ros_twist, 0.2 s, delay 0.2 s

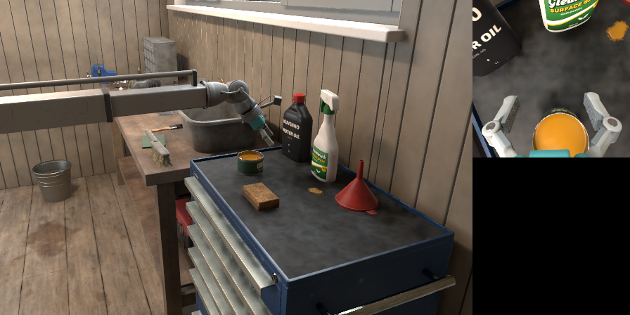R 78 1087 104, 25 54 -80, 90 -43 -2, 70. Camera 1136 520 541, -85 36 -38, 39 92 0

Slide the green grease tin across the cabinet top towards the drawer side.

twist: {linear: {x: -0.001, y: -0.002, z: 0.008}, angular: {x: 0.00, y: 0.00, z: 0.00}}
gripper: {position: 0.070}
